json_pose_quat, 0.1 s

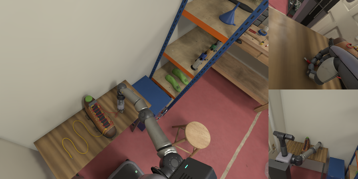R 520 -270 -2, 0 0 -100, -73 68 0, 0, tips 15 33 90, 16 46 91, 5 37 54, -8 35 49. Base. Camera 251 88 1043, 27 -46 -84, -68 -71 17
{"arm": {"position": [0.520, -0.270, -0.002], "rotation": [0.003, 0.397, -0.918, 0.000], "gripper": 0.000, "thumb": [0.015, 0.033, 0.090], "index": [0.016, 0.046, 0.091], "middle": [0.005, 0.037, 0.054], "ring": [-0.008, 0.035, 0.049]}, "base": [0.000, 0.000, 0.000]}

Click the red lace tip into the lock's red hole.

{"arm": {"position": [0.515, -0.272, 0.035], "rotation": [-0.005, 0.496, -0.868, 0.002], "thumb": [0.015, 0.035, 0.089], "index": [0.016, 0.044, 0.090], "middle": [0.005, 0.038, 0.054]}}
